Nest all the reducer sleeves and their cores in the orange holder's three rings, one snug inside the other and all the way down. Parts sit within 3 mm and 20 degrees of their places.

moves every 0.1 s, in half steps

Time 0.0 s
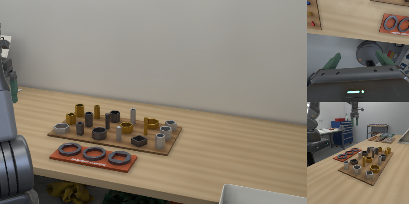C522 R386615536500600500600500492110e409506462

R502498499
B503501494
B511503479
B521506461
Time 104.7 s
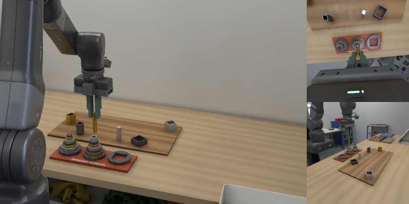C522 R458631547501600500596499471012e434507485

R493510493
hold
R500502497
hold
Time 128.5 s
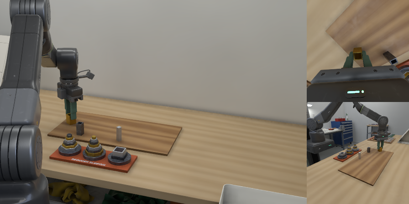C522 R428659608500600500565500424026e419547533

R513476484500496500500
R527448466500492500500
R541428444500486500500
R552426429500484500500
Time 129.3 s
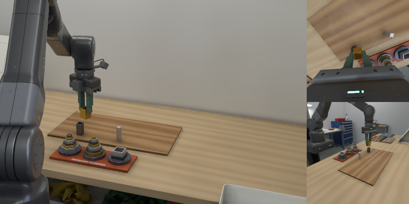C522 R446642585499600500579501439026e429525514

R561498417499480498500
R561498417500480500500
R561498417500482500500
R561498417500482500500
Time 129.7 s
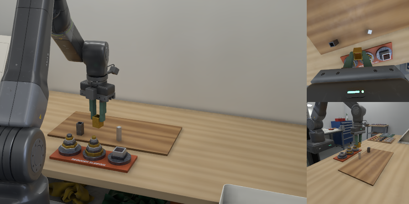C522 R460642565499600500588501452026e436518505

R563498419499480498500
R561500420499480498500
R558502420500480500500
R554514425500482500500
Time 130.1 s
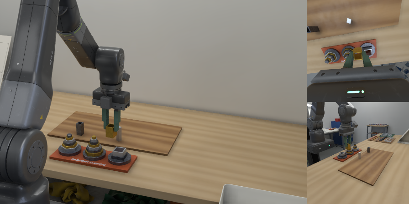C522 R472642550499600500593501464026e442514497

R547524435499486498500
R532526455499490498500
R517520476
R506510491
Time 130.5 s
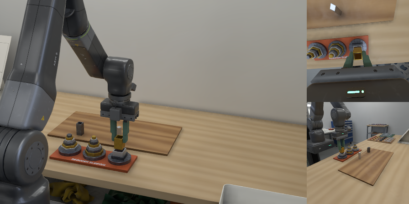C522 R479648540500600500596500472026e447514496

hold
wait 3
R497500500
hold
R497498500
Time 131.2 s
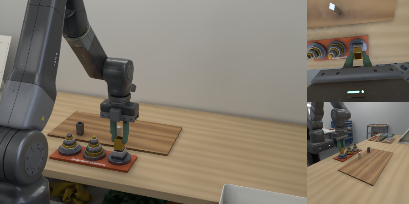C522 R479648540500600500596500471026e447514496

hold
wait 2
R499500498
R499504498
R499506498
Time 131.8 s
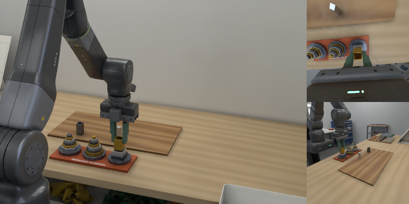C522 R479649540500600500596500471026e447515497

R500508497
R499510496
R499514498
R499522498
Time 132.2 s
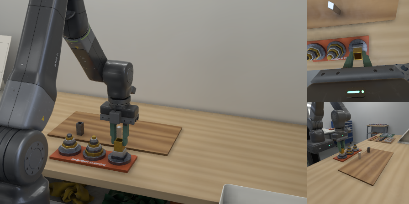C522 R479651540500600500596500471026e447516498

R499528498
R499534498
R498536497
R498534497
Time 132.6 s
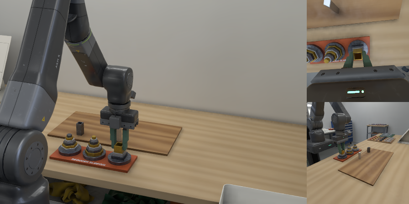C522 R479655540500600500596500471026e449518501

R499528498
R499524498
R499520498
hold
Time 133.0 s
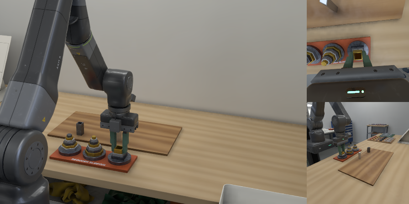C522 R479657540500600500596500471026e449519503

hold
R499508498500498500510
R499500498500498500513
R499498498
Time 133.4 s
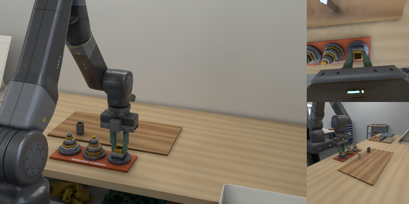C522 R479657540500600500596500472038e449519503

hold
hold
R499494498
R499482498
R496470501
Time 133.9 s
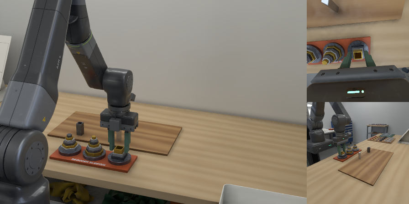C522 R479656540500600500596500472039e449518502

R484462516500502500500
R470464534500502500493
R449478556
R434490573500502500500
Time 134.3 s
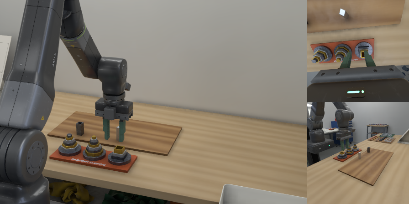C522 R473649547500600500596500471038e444516500

R426498582
R424500583501502502500
R424498583501504502500
R426498582
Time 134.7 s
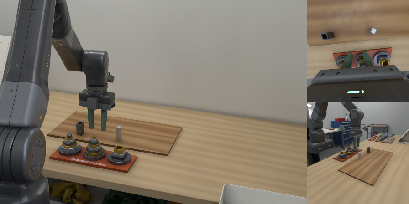C522 R457649565500600500595500469032e435521508

R426498582500502500500
R428500578500502500500
R444502562501502502500
R461506545
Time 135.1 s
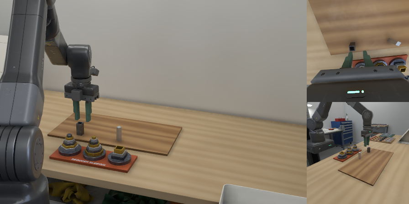C522 R444649581500600499595500468032e427527516

R481512521
R492518506
R500512500
hold
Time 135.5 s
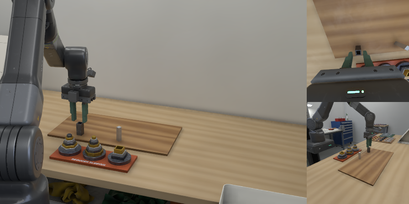C522 R440652585500600500595500468032e426530519

hold
hold
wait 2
R502498496
hold
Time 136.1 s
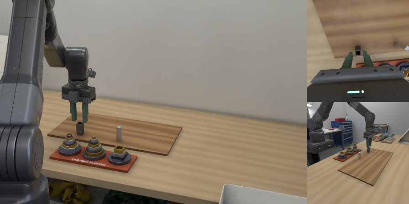C522 R440652585499600500595500468032e426530519

hold
hold
R502508499
R502518499
R502522499
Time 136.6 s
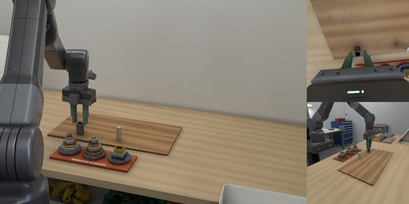C522 R440655585499600500595500468032e426531520

R500520497502500499480
R500514497
R500508497
hold
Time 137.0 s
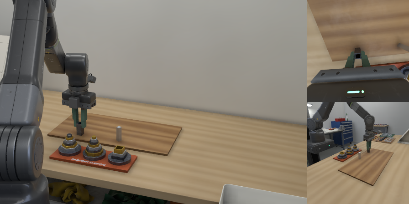C522 R440657585500600500595500468019e426532521

hold
R500500497500502500490
hold
R502496496500500500500
R506486491
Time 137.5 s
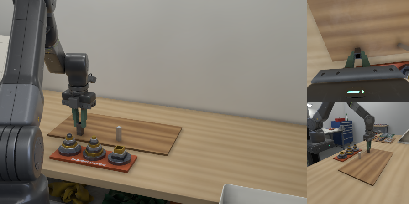C522 R440657585500600500594500467019e426532521

R517466478
R534442461500498500500
R549432445
R559442431
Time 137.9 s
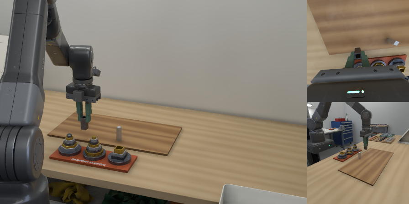C522 R447647578500600501595500468019e430524513

R561462427500498500500
R563482426
R564494425497498500500
R564500425499498498500
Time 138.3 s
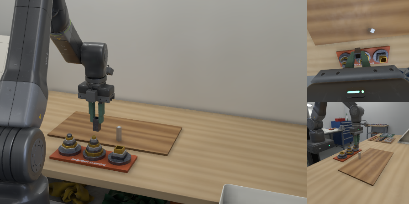C522 R458642564500600501595500469019e436517502

R563500426500498500500
R563498426500498500500
R559498431
R552500439499498498500
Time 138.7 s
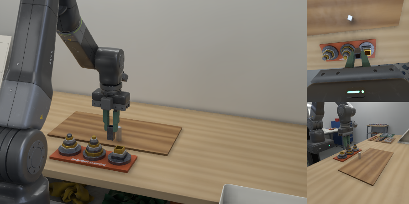C522 R473642547499600501596501470019e443513495

R538504453
R522510472500498500500
R511510487
hold
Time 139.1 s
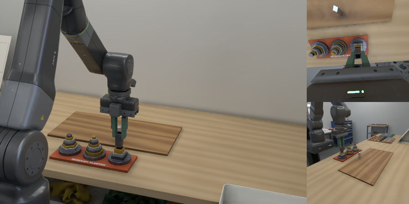C522 R479644540499600500596501472019e446513494

hold
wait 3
R497498500
hold
hold
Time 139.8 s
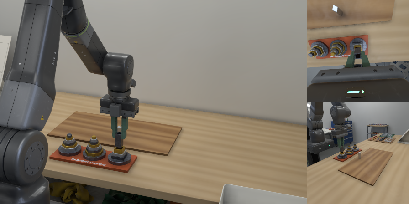C522 R479644540500600500596500472019e446513494

hold
R500502497
R500504497500498500500
R499506498
R499508498
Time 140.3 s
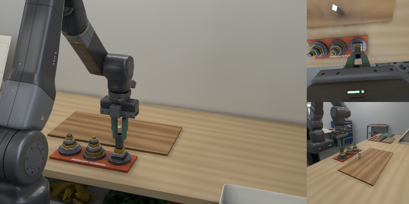C522 R479645540500600500596500472019e446513494

R499512498
R500516497
R498524497
R498534497
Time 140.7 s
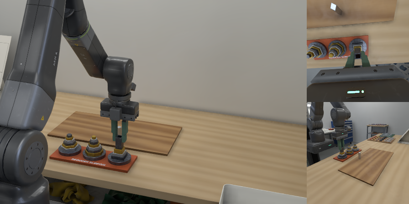C522 R479648540500600500596500473019e447514496

R498542497
R499542498
R499538498
R499534498
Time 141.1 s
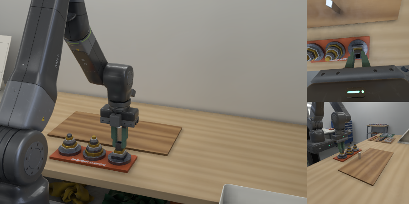C522 R479653540500600500596500473019e448517500

R499530498
R499524498
hold
R499518498
hold
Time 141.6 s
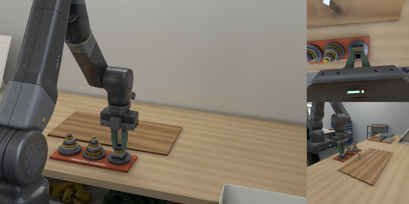C522 R479655540500600500596500473019e449518502

hold
R499508498500500500510
R499500498500500500513
R499498498
hold
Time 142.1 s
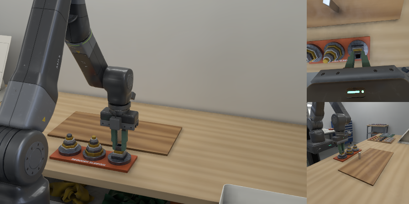C522 R479655540500600500596500473020e449518501

hold
R499496498
R499484498
R498470501500502500500
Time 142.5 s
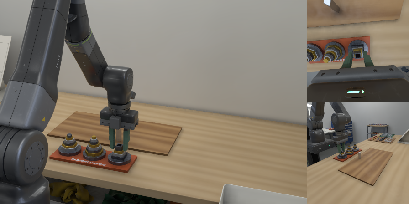C522 R479655540500600500596500473032e448517500

R499466516500508500500
R497472537500516500493
R494484561500526500500
R491494580500532500500
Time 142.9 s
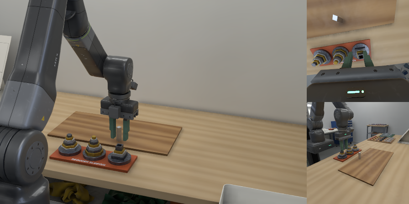C522 R478648548500600500592500462029e447517500

R489498589500536500500
R490500590500538500500
R491500585500538500500
R492500575500532500500
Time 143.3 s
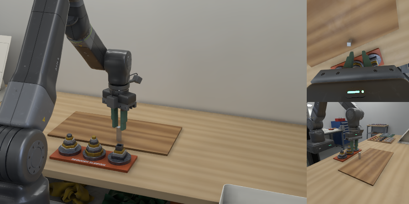C522 R477648565500600500580500441025e445523510

R494506551502522499500
R497512527503512500500
R499510508
hold
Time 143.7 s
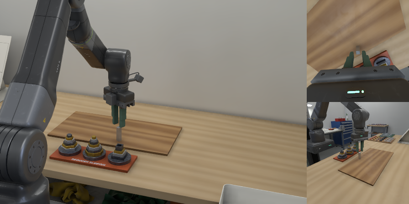C522 R476650574500600500571500430025e445527515

R500500497500500500500
hold
R500500500
R500508500
R499516498
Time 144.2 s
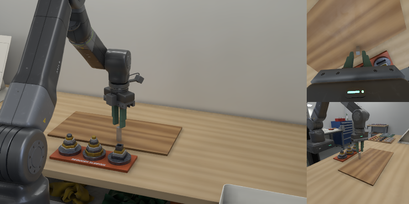C522 R476651575500600500571500430025e446528515

R500522497
R500520497502500499482
R499514498
R499506498500500500500
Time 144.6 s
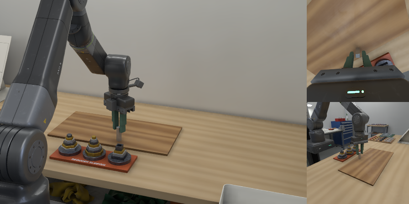C522 R476655574500600500571500430025e446530517

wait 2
R499500498500500500488
hold
R499498498
R501490494500498500500
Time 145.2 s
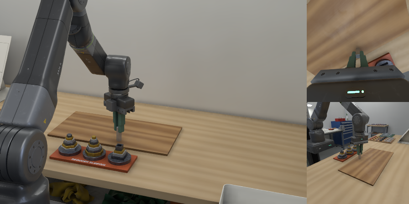C522 R476655574500600500571500430012e446530517

R500478486500494500500
R503454466500488500500
R505434448500480500500
R506428432500472500500
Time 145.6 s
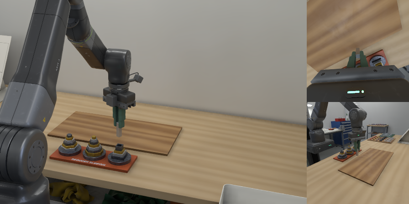C522 R477647568500600500577500436012e445523510

R507438424500468500500
R507462419500468500500
R507484419500468500500
R507496424500468500500
